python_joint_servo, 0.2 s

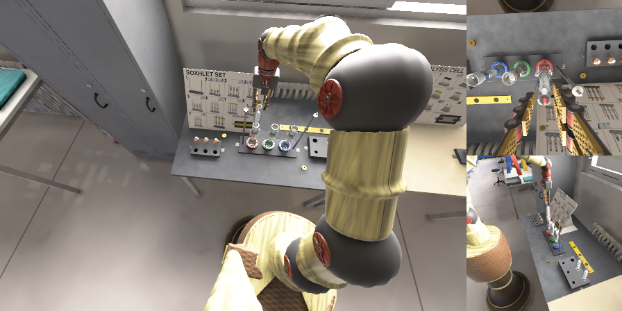R joints -25 13 25 83 0 59 14, 579 253 1105, 0 0 -100, -19 98 0, 30. Torso joints 268. Base. Camera 36 213 1736, 40 12 -91, 29 -96 0
arm.servo_j([-0.431, 0.232, 0.441, 1.444, 0.000, 1.022, 0.239])
arm.gripper.move(0.030)
torso.move(0.268)
base.move(0.000, 0.000, 0.000)

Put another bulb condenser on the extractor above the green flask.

arm.servo_j([-0.410, 0.215, 0.417, 1.434, 0.000, 1.070, 0.218])
